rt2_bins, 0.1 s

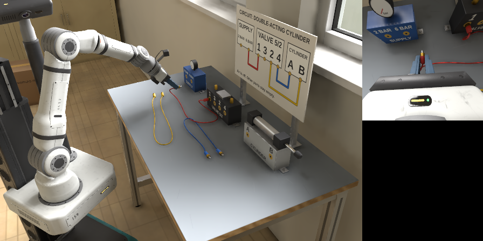R 204 603 66, 41 51 -75, 78 -62 0, 12. Base. Camera 1006 -526 765, -48 69 -54, 84 54 -6

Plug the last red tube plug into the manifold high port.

0 125 138 126 127 129 131 254 128 128 128
